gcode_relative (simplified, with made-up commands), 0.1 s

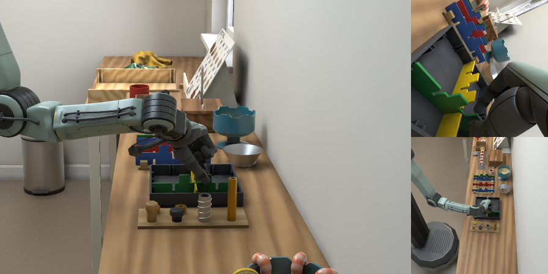R 643 40 62, 49 14 -86, 1 99 16, 5, tips 20 39 149, 22 74 150, 8 53 86, -13 48 78. Camera 660 -1510 591, -1 96 -27, 100 2 2

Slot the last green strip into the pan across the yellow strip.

G91 G1 X-0.9 Y1.1 Z4.1 A0.0 B0.0 C0.0 S3.8
M100 (middle) 0.0 0.1 1.2
